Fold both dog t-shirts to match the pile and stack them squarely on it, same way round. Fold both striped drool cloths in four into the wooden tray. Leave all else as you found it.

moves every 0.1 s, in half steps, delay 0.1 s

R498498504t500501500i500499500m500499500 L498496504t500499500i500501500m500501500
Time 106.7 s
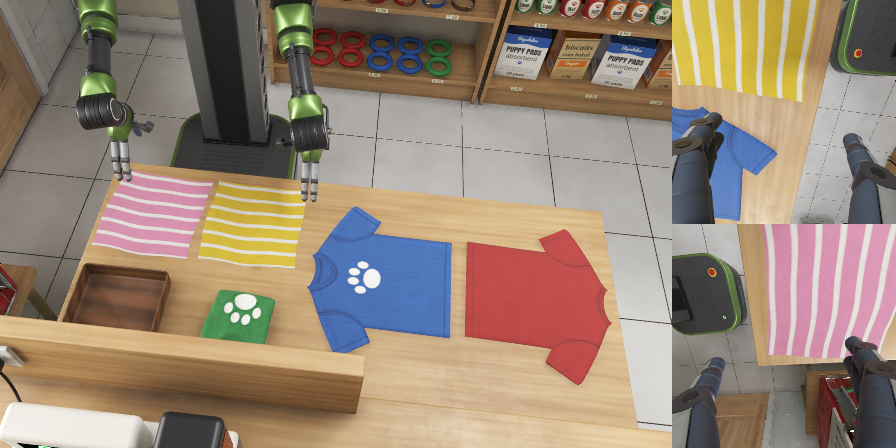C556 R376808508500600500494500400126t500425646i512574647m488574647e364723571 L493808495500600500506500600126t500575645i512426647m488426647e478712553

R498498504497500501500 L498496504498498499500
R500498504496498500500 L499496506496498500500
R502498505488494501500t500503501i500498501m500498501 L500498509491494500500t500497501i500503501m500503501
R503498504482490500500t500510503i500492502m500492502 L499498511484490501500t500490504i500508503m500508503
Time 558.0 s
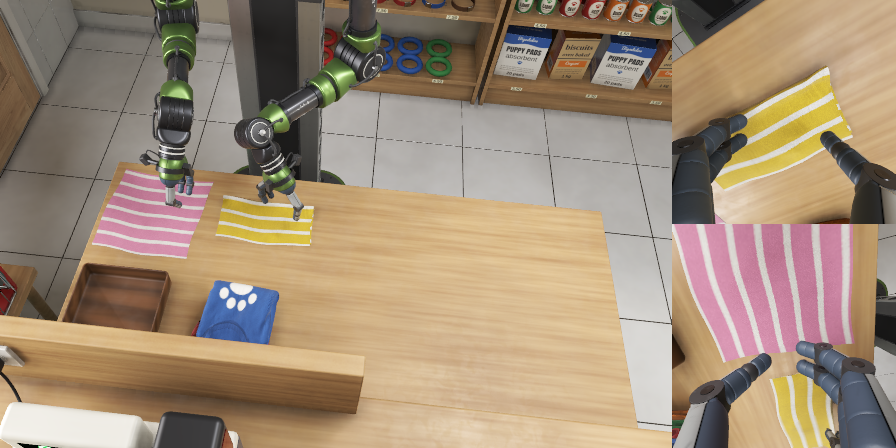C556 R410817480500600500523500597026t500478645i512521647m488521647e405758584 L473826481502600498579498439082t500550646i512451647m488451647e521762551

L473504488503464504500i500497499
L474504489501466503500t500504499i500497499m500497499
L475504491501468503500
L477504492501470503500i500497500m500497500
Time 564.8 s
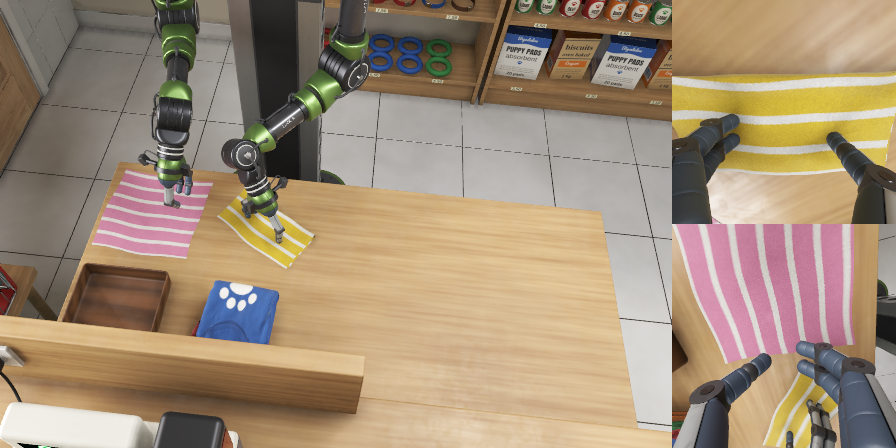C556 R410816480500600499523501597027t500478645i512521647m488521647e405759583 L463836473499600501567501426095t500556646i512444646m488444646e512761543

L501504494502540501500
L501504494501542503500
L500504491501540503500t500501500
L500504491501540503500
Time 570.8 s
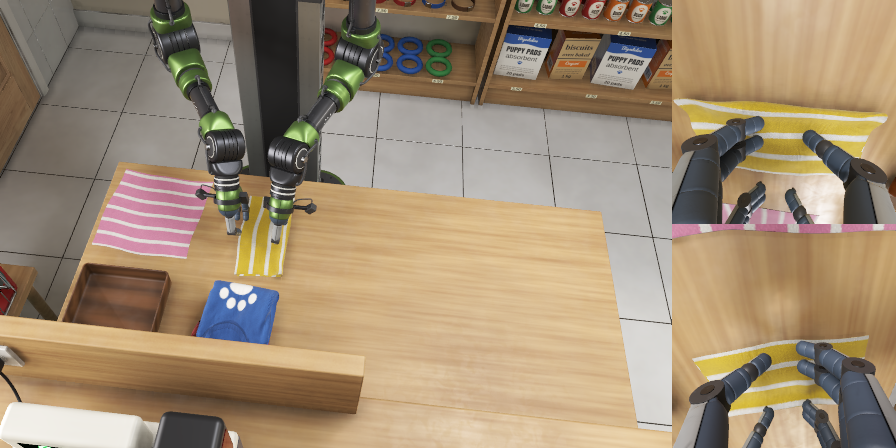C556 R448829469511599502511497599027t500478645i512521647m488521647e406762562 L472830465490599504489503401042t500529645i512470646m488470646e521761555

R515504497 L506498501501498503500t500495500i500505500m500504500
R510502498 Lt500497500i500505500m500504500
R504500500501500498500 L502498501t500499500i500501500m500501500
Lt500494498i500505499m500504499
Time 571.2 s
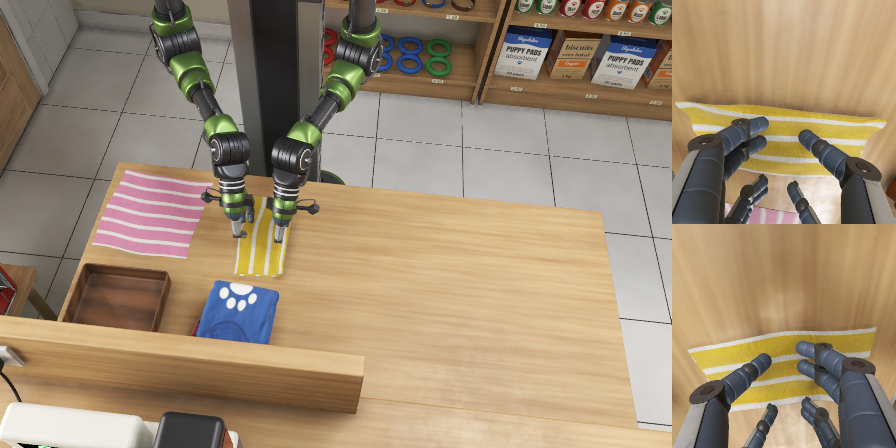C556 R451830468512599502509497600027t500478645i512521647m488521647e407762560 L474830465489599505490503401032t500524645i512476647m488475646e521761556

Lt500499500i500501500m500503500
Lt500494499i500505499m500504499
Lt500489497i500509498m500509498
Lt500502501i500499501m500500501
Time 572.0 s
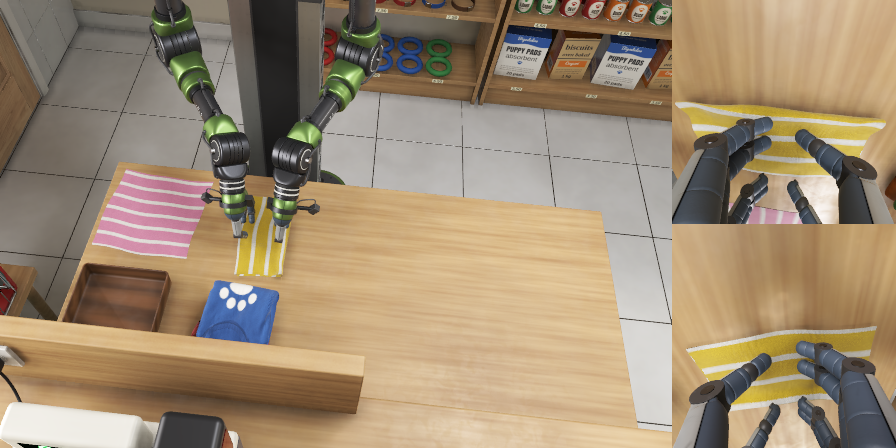C556 R451830468513599502509496599027t500478645i512521647m488521647e407762560 L474830465488599505490503401026t500522645i512479647m488479647e521761556

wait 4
R499500502 L502500501
R499502502 L501502503
R500506500 L501506503
R502510501 L501510503
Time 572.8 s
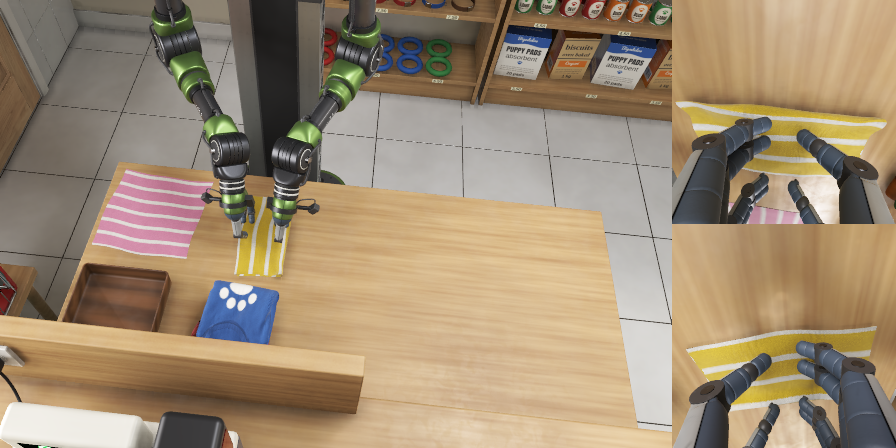C556 R451830468513599502509496599027t500478645i512521647m488521647e407762560 L474830465488599505490503401027t500523646i512478646m488479647e522761556

R502514501 L501514503
R502516501 L501516503
R499518502 L500518504
R499518502 L500518504
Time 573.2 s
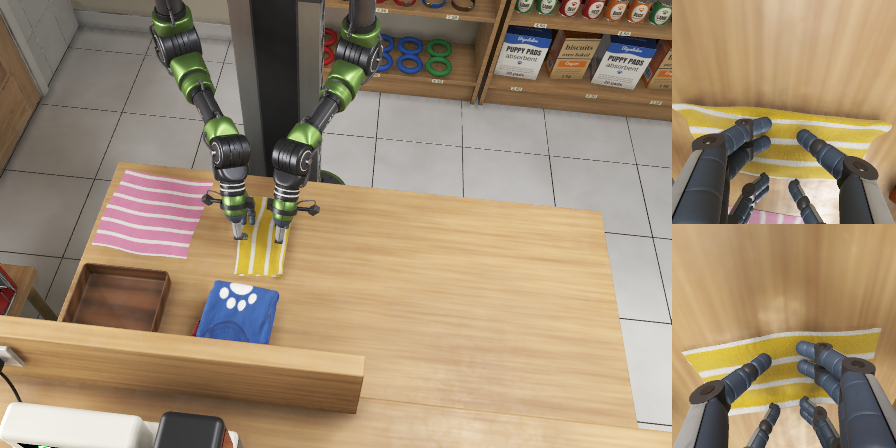C556 R451832467513599503509496599027t500478645i512521647m488521647e407762560 L474832466488599505490503401027t500523646i512478646m488479647e521761556

R499516502 L500516504
R500514500 L500514504
R500510500 L501512503
R500508500m500499500 L501508503t500499500m500501500
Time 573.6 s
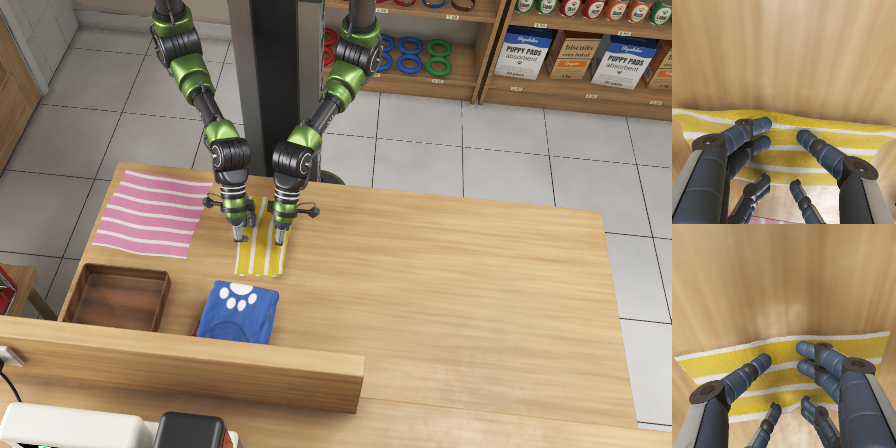C556 R451835467513599502509496599027t500478645i512521647m488521647e407762559 L474835466488599505490503401027t500523646i512478646m488479647e521761556

R499506502t500504499i500497499m500496499 L501508503t500495499i500503500m500504499
R499506502t500508497i500493498m500493498 L501508503t500492497i500506498m500507498
Rt500511496i500491497m500491497 Lt500490497i500508498m500508498
R499506502t500507498i500493499 Lt500494498i500506499m500505499
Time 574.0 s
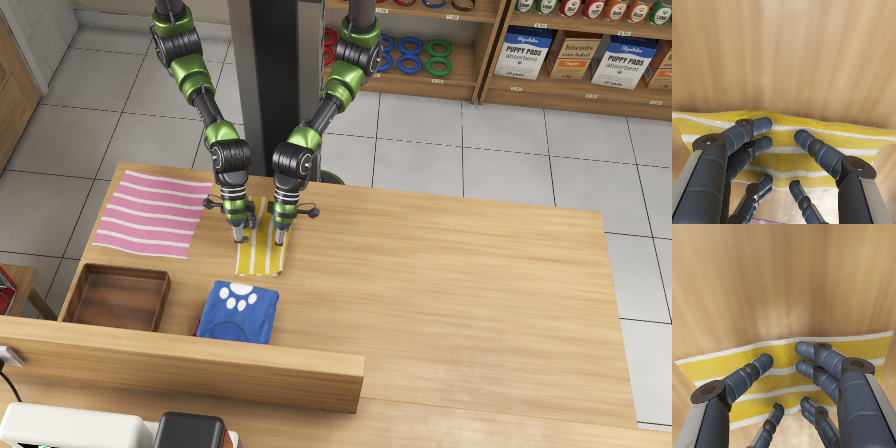C556 R451836467513599502509497600021t500481644i512519646m488518646e408762559 L474835466488599504490503401021t500518644i512480646m488482646e521761556

Rt500502500i500497500m500498500 Lt500499500i500502500m500501500
Rm500500501 Lt500502501i500501501
Rt500499501i500501501 Lt500503502i500500502m500498501
Ri500500501 Lt500504502i500499502m500497501
Rt500504499i500497500m500497499 Lt500499500i500500501m500501500
Lt500493498i500505499m500507498
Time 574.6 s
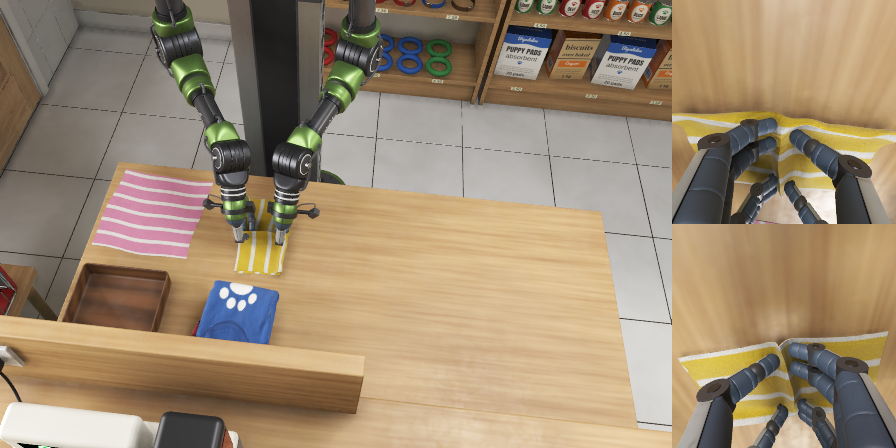C556 R451836467513599502509497599009t500487643i512513644m488513645e408762559 L474836466489599505490503401014t500515644i512484645m488485646e521761556

Lt500490496i500506498m500509497
Rt500503500i500498500m500497500 L501506503t500490496i500508498m500509497
Rt500505498i500496499m500495499 Lt500491497i500508498m500508498
Rt500505499 Lt500495499i500505500m500505499
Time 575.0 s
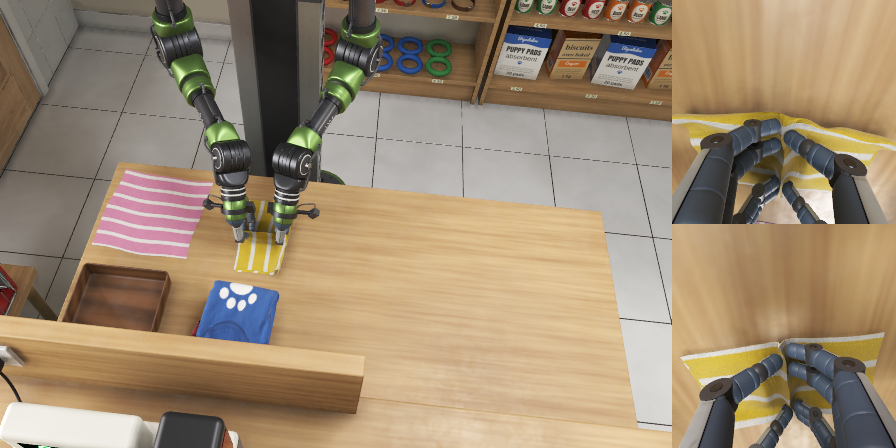C556 R451836467513599502509496599003t500490642i512510644m488511644e408762559 L474836466489599505490503401001t500507641i512489644m488491644e521761555

Rt500510496i500492498m500491497 Lt500493497i500506498m500508497
Lt500494498i500505499m500507498
Rt500512494i500490497m500489496 Lt500490495i500508497m500510496
R499504502t500513494m500489496 Lt500490495m500510496
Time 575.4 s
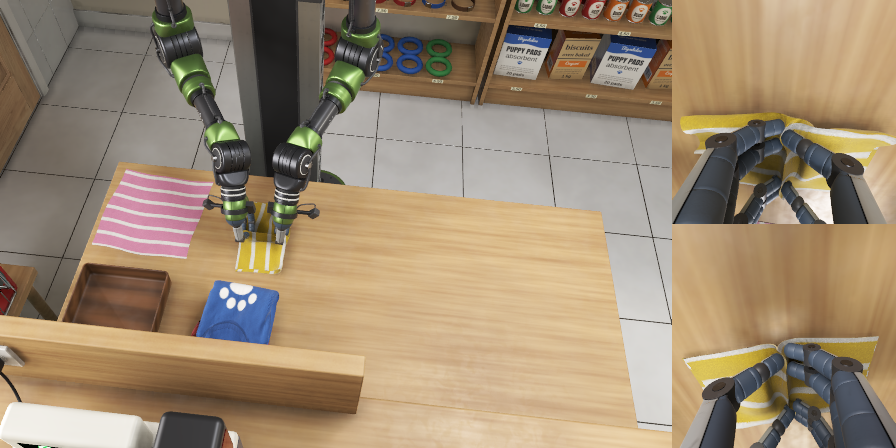C556 R451836467513599502509497599000t500492642i512509644m488509644e408762559 L474836466488599504490503401000t500506641i512492643m488492644e521761556

Ri500489496 Lt500488495i500509497m500511496
Rt500514493 L501504503
Rm500489495 Lt500488494m500512495
L501506503
Lt500488494i500510497
hold
Li500510496
Lm500513495
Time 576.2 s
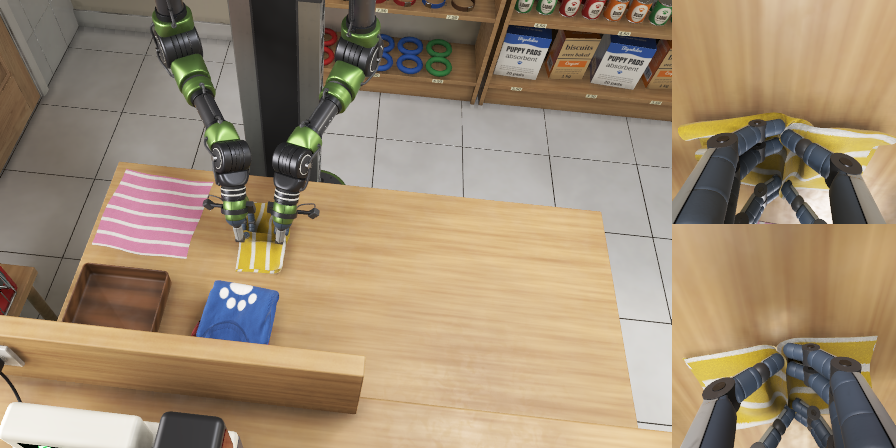C556 R451836467513599502509497600000t500492642i512508644m488508644e408762559 L473836466488599504490503401000t500505642i512493644m488493645e521761556

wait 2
Lt500487493
hold
R498504504 L501504503
R498502504
R498498504 L502500501
R498494504 L502494501
R498488504 L502488501
R498480504 L503482504
R498476504m500489496 L503476504i500510496
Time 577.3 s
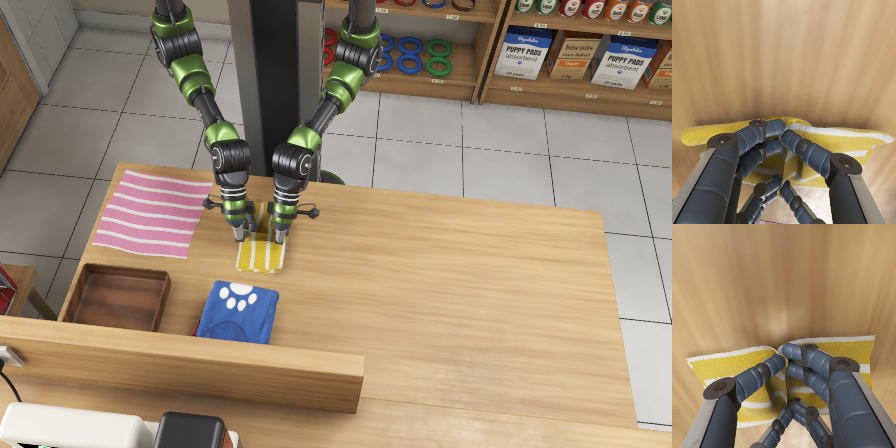C556 R451835467513599502509496599000t500493642i512506644m488508644e408762559 L473835466488599505490503401000t500505642i512493644m488493645e521761556

R499472502 L503474504
R499472502 L501472503
R497470501m500488495 L502470501
R497470501t500513494i500490496 L502470501
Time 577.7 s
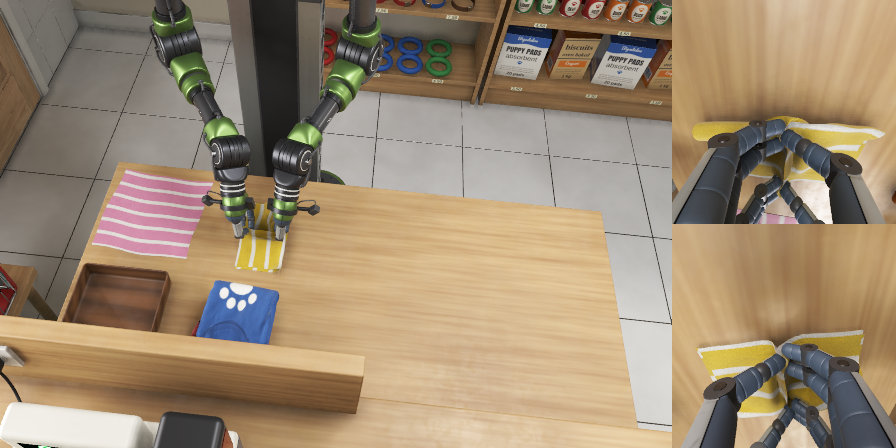C556 R451832467513599502509496599000t500493642i512506644m488508645e407762560 L474832466488599505490503401000t500505642i512493644m488493645e522761557

R497470501 L502470501
R499470502 L502470501
R499470502 L504470502
R499468502t500514493 L502468501
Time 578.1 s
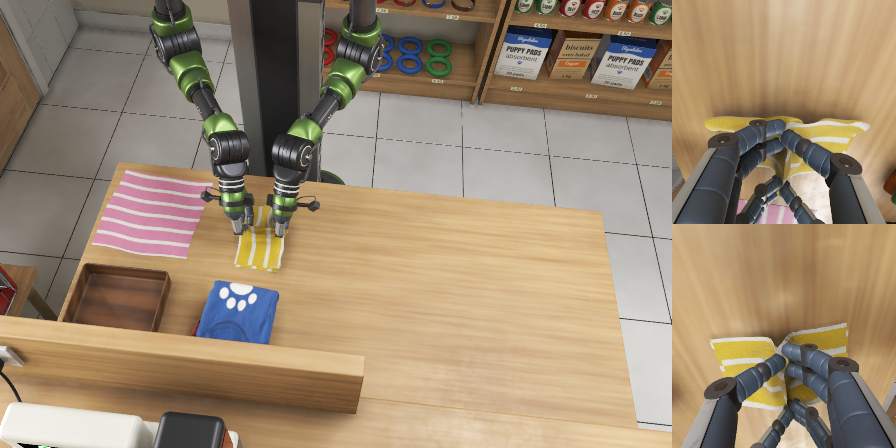C556 R451827467513599502509497600000t500493642i512506644m488508645e407762560 L474827466488599505490503401000t500505642i512493644m488493645e522761557

R497464501 L503464504
R497460501 L501460503
R496458503 L501458503
R498456504 L502456501
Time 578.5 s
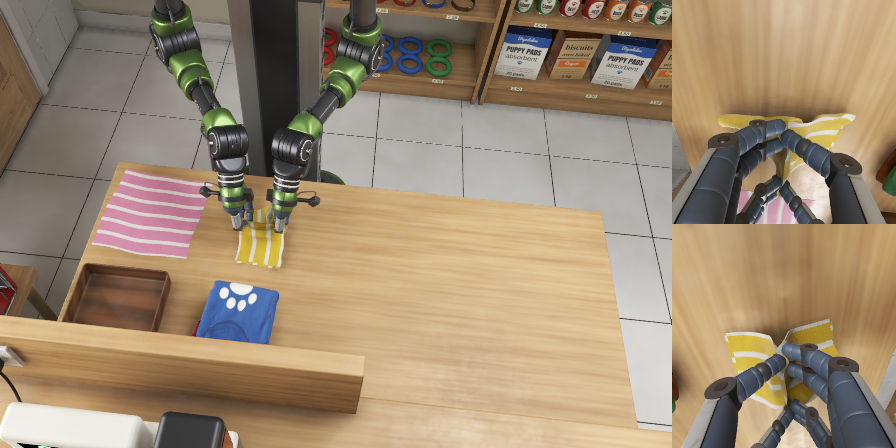C556 R451822467513599502509496599000t500493642i512506644m488508645e407762561 L474822466488599504490503401000t500505642i512493644m488493645e522761557

R498454504 L504456502
R499454502 L504454502
R497452501 L504454502
R497452501 L504454502
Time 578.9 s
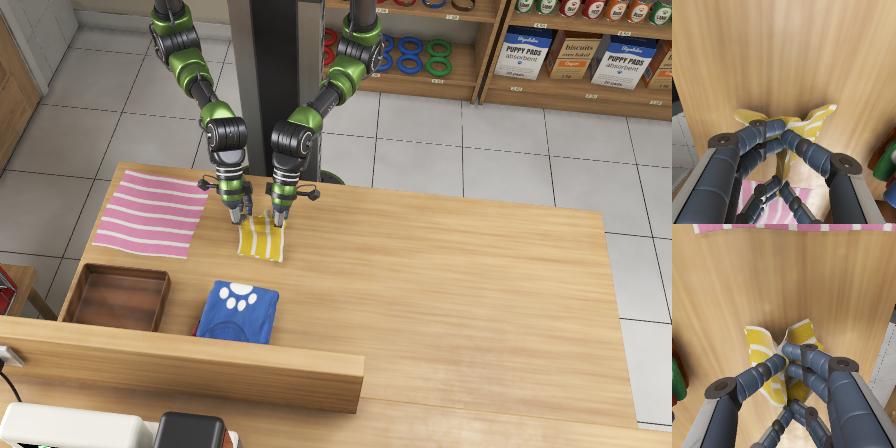C556 R451816467513599502509497599000t500493642i512506644m488508645e407762561 L474816466488599504490503401000t500505642i512493644m488493645e522761558

R497454501 L504454502
R499456502 L504456502
R498458504 L503458504
R496460503 L503460504
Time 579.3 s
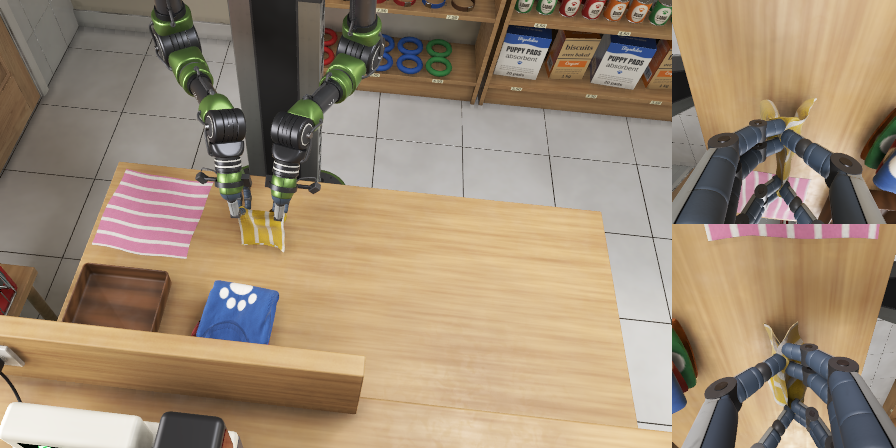C556 R451809467513599502509496599000t500494642i512506644m488508645e407762560 L474809466488599504490503401000t500505642i512493644m488493645e522761557

R496462503 L502464501
R497468501 L502468501
R497472501m500487494 L502472501
R497478501 L504478502
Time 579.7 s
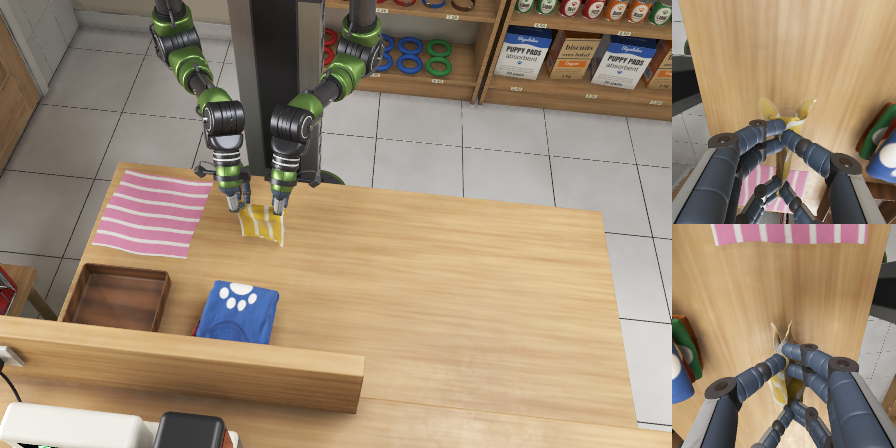C556 R451803467513599502509496599000t500494642i512506644m488508645e407762560 L474804466488599504490503401000t500505642i512493644m488493645e522761557

R497484501 L502482501
hold
R497492501
hold
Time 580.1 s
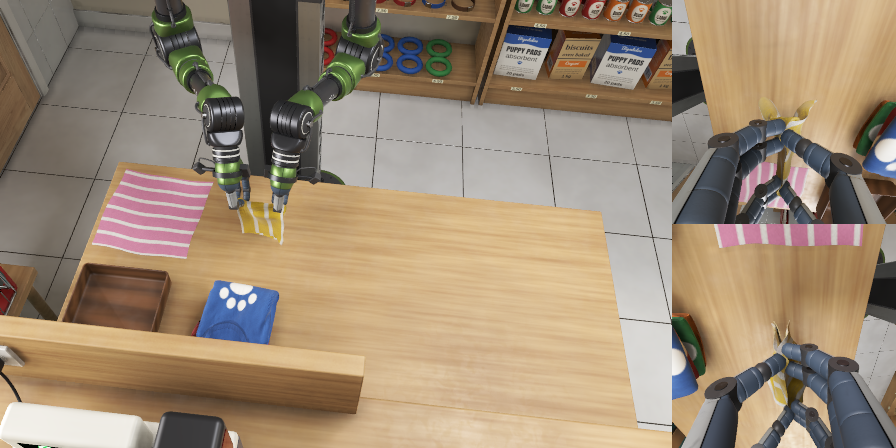C556 R451801467513599502509496599000t500493642i512506644m488508645e407762559 L474801466488599505490503401000t500505642i512493644m488493645e522761556

hold
hold
hold
hold
